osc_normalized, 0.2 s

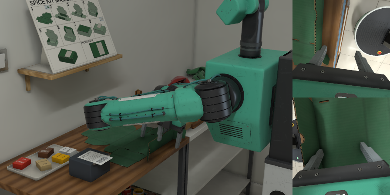R 525 -130 842, -1 41 -91, 100 2 0, 100. L 378 -16 898, 14 -1 -99, -99 0 -14, 76. Base. Camera -467 1474 1652, 51 -80 -31, -84 -54 1

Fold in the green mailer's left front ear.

[-0.007, 0.003, -0.057, 0.000, 0.000, 0.000, -0.82, -0.073, 0.203, -0.139, 0.005, 0.140, -0.001, -0.38, 0.000, 0.000, 0.000]
